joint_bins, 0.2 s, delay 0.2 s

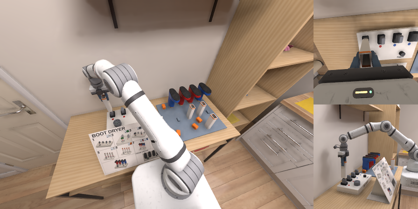R joints -29 47 66 0 67 29, 649 328 247, 0 0 -100, 0 -100 0, 30. Torso joints 581. Base. Head -17 47. Camera 0 127 792, 65 -20 -73, -29 -96 0

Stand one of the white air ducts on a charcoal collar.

128 131 130 128 123 128 58 128 128 128 128 128 128
